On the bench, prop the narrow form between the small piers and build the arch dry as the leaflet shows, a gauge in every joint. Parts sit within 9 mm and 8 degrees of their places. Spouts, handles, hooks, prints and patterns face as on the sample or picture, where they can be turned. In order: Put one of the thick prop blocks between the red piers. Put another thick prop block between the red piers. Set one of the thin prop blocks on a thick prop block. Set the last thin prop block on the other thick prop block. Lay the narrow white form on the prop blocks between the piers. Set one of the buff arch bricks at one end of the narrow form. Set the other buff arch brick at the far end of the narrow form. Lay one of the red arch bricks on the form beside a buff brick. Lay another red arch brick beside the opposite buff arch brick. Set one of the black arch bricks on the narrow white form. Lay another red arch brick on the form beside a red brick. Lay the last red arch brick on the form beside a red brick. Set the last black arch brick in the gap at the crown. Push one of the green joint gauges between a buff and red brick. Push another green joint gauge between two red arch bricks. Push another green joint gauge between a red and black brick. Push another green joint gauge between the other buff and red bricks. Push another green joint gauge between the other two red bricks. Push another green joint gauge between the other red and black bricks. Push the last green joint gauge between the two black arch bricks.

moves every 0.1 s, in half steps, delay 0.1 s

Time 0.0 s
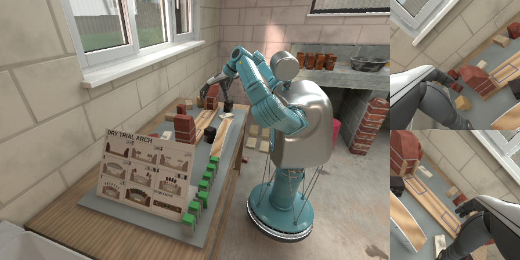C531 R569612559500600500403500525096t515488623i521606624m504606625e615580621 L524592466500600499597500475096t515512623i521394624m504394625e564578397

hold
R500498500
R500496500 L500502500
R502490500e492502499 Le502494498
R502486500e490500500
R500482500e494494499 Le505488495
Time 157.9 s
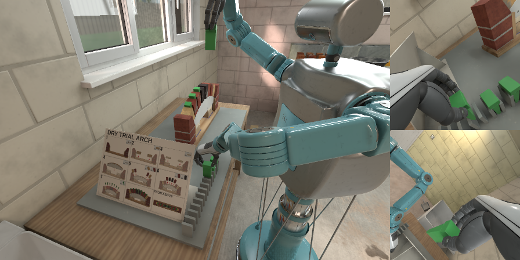C531 R516513435477596484476478405025t515526625i521566625m504567625e554525507 L513638410505599513595500467031t515476624i521431625m504430625e536561326

L500398500t502484496i499511497e508428488
L500396500t502485496m500505498e512428488
Re500502500 L500396502e514434489
L498396502t501482495i500512497m500505498e517438491
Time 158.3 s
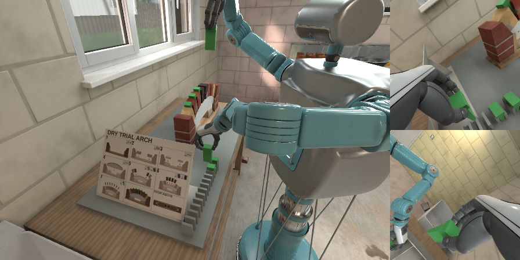C531 R516513435477596484476478405025t515526625i521566625m504567625e554525507 L513616410505599513595500468031t515476624i521431625m504430625e538546324

L500398500t502479494i500513496m500506498e519442493
L500396500t502478494i500515496m500507498e521442494
L500398500t502477494e521448494
L498402500e521452494
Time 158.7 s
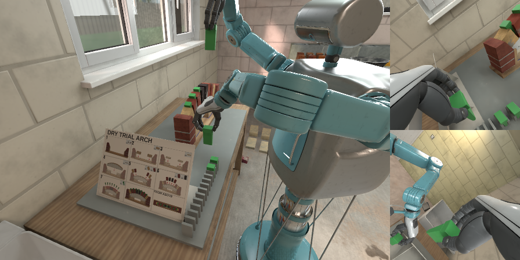C531 R516513435477596484476478405025t515526625i521566625m504567625e554525507 L513593410505599513595500467031t515476624i521431625m504430625e542533322

L500410500e520460497
L500430500e516470499
L500452500t502479494i499514496e512478500
L500476498
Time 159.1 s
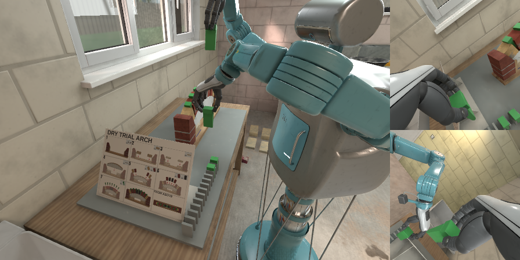C531 R516514435477596484476478405025t515526625i521566625m504567625e554525507 L513576410505599513595499467031t515476624i521431625m504430625e546526322

L500492500
Lt502480494i499513496m501506498
Lt502480495
hold
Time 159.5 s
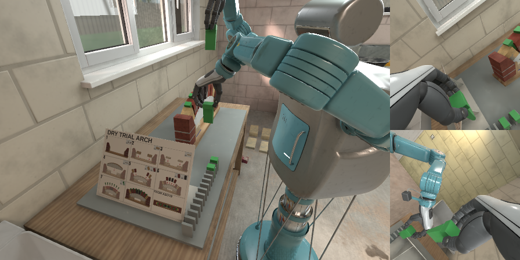C531 R516513435477596484476478405025t515526625i521566625m504567625e554525507 L513574410505599513595499467031t515476624i521431625m504430625e546526322

Li500514496 B499496499
B498490498
B497484497
B495478496
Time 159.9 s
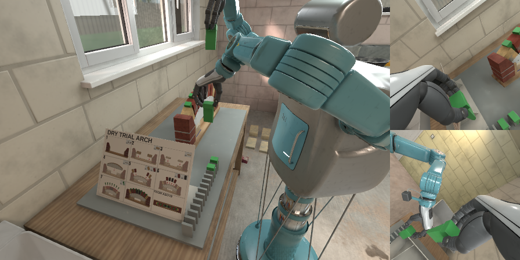C531 R517513439477596484476478405025t515526625i521566625m504567625e555525511 L513574414505599513594499467031t515476624i521431625m505430625e546526327

B493471495
B492465494
B491459493
B490454492
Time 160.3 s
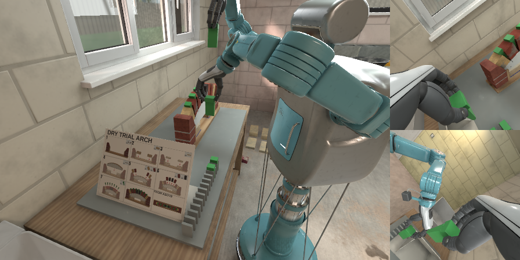C531 R521513456477596484474478406025t515526625i521566625m504567625e560525527 L517574431505599513594499465031t515476624i521431625m505430625e548526343

B489450492
B488446491
B487442490
B486439489
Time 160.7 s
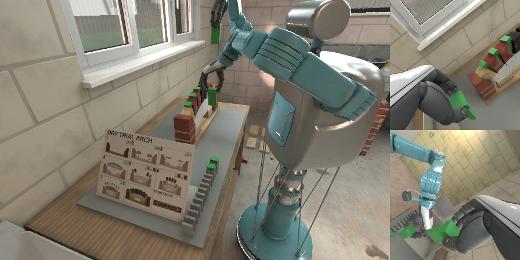C531 R526513483476596485471478407025t515526625i521566625m504567625e568525553 L522574458506599513593499463031t515476624i521431625m505430625e550526370

B486436488
Rt500516496i500491498 B485434488
B485432488
B485431488
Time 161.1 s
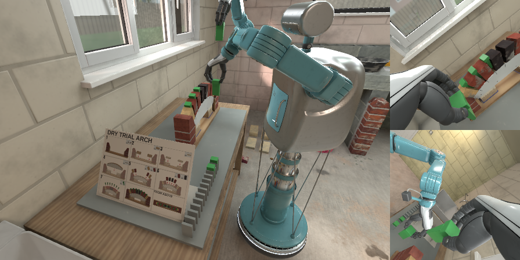C531 R535513517476596486468478408025t515527624i521566626m504567625e579525585 L529574492506599513591499459031t515476624i521431625m505430625e555526402

B484431488
Rt500515496m500495498 B484432488
B485434488
Rt500514496i500492498 B486435489
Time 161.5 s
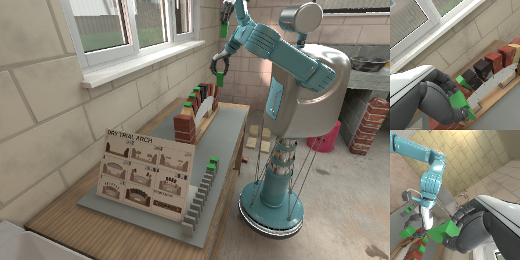C531 R545513551475596487464478409025t515527624i521566626m504567625e591525617 L538574527507599512590499456031t515476624i521431625m505430625e560526436

Rt501514496 B486437489
B486440490
Rt501516496i500491498 B487444490
Rt502517495i500490497m501494498 B489448491
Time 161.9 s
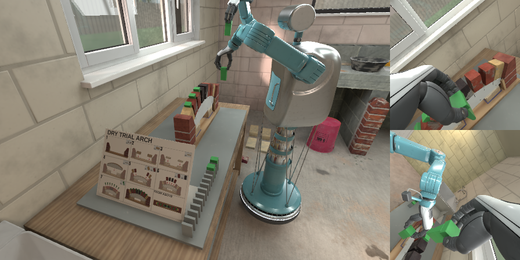C531 R555513581475596487461478410025t514527624i521566626m503567625e604525646 L548574557507599512588499453031t515476624i521431625m505430625e566526465

Rt502518495i500489497m501493498 Lt502479494 B490452492
B490457492
B491463493
B493469494
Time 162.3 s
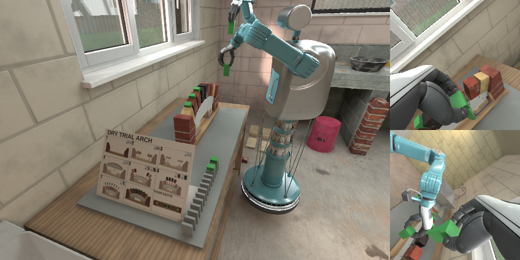C531 R563514603474596488459478411025t515527624i522566626m504567625e613525666 L555574578507599512587499451031t515476624i521431625m505430625e571526486

B495474496
B496480497
B497487498
B499494499
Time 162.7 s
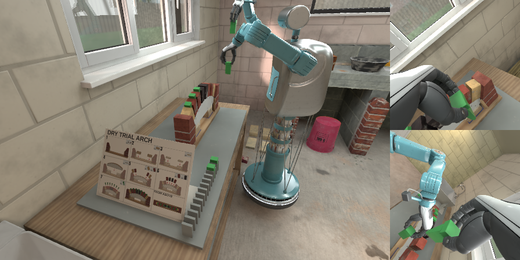C531 R566514613474596488458478412025t515527624i522566626m504567625e617525675 L558574588508599512586499450031t515476624i521431625m505430625e574526496

hold
hold
hold
Rt503517495i499490497
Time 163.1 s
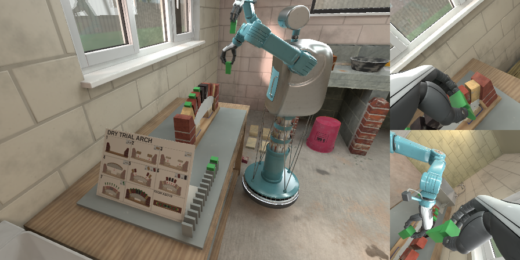C531 R566514612474596489458478412025t515527624i522566626m504567625e617525675 L558574588508599512586499450031t515476624i521431625m505430625e574526496

hold
hold
R498502500
R492516503
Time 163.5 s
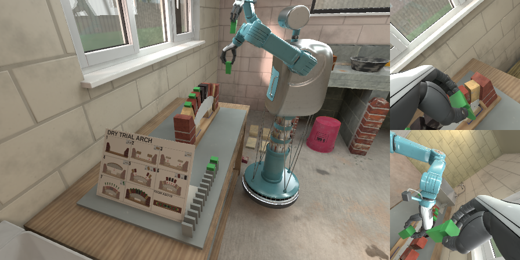C531 R566514612474596488458478412025t516527624i522566626m504567625e617525675 L558574588508599512586499450031t515476624i521431625m505430625e574526496

R485536505498500500500 Lt503478494m499507498
R471562509496498501500
R460582513496498503500
R456594516494498503500
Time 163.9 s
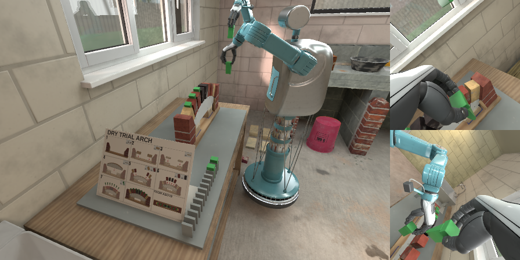C531 R560526614474595486459476412025t516527624i522566626m504567625e617534680 L558574588508599512586499450031t516476624i521431625m503430625e574526496

R456598516492496503500e507558529
R454600516492496503500
R454600516492496503500
R454600516492496503500
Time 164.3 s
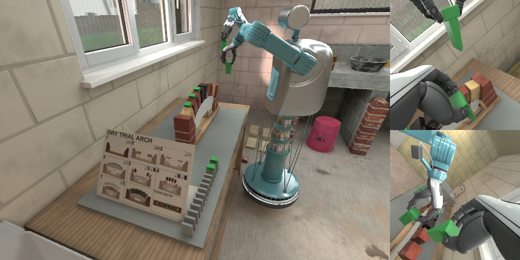C531 R551547617472594480462470412025t516527624i522566626m504567625e618547686 L558574588508599512586499450031t516476624i521431625m503430625e574526496

R454598516492496503500
R454598516492496503500
R456600516492496503500e503548506
R457602511492498503500 Lt502479494m501506498
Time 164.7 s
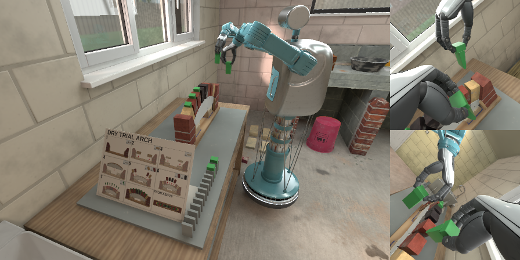C531 R541569620470592474466464413025t516527624i522566626m504567625e618559687 L558574588508599512586499450031t516476624i521431625m503430625e574526496

R460602505494498503500
R464600494494498501500
R471594487494498501500
R481572483
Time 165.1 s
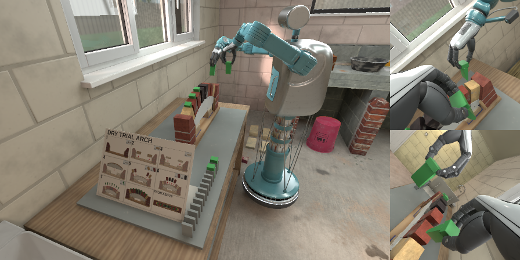C531 R533590619470590469468460414025t516527624i522566626m504567625e616570685 L558574588508599512586499450031t516476624i521431625m504430625e574526496

R489548486e495520493
R496524490e495502497
hold
hold
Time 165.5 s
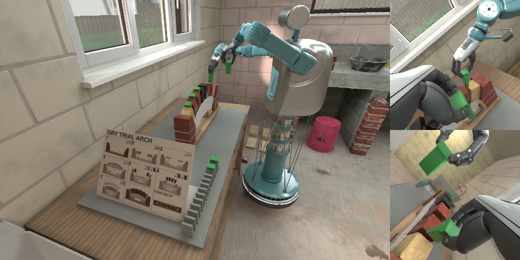C531 R532597617470590469468459414025t516527624i522566626m504567625e615573684 L558574588508599512586499450031t516476624i521431625m504430625e574526496

hold
hold
R500508498498498502500
R499518494498496502500
R496530489
